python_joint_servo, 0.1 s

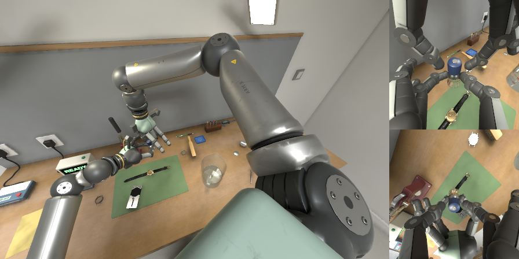R joints 118 23 -121 88 -71 26 -50, 590 -155 214, 0 1 -100, -92 -38 -1, 33, tips 0 -26 145, 23 102 129, 0 24 147, -23 102 129. L joints 32 9 -31 97 -56 -27 129, 587 -147 180, 35 -85 -40, -93 -37 -5, 20, tips 0 19 145, 23 -78 145, 0 -18 146, -23 -78 145. Torso joints 832. Base. Head -39 41. Camera 121 -54 666, 58 -47 -66, -63 -78 0
right.servo_j([2.051, 0.400, -2.105, 1.536, -1.239, 0.447, -0.869])
right.gripper.move(0.033)
right.move_thumb(0.000, -0.026, 0.145)
right.move_index(0.023, 0.102, 0.129)
right.move_middle(0.000, 0.024, 0.147)
right.move_ring(-0.023, 0.102, 0.129)
left.servo_j([0.562, 0.158, -0.547, 1.687, -0.970, -0.464, 2.254])
left.gripper.move(0.020)
left.move_thumb(0.000, 0.019, 0.145)
left.move_index(0.023, -0.078, 0.145)
left.move_middle(0.000, -0.018, 0.146)
left.move_ring(-0.023, -0.078, 0.145)
torso.move(0.832)
base.move(0.000, 0.000, 0.000)
head.move(-0.680, 0.721)

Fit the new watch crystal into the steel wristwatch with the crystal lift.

right.servo_j([2.080, 0.445, -2.121, 1.541, -1.256, 0.460, -0.931])
right.move_thumb(0.000, -0.026, 0.144)
right.move_ring(-0.023, 0.102, 0.130)
left.servo_j([0.592, 0.109, -0.571, 1.668, -0.953, -0.511, 2.266])
left.gripper.move(0.005)
left.move_thumb(0.000, -0.004, 0.134)
left.move_middle(0.000, 0.019, 0.125)
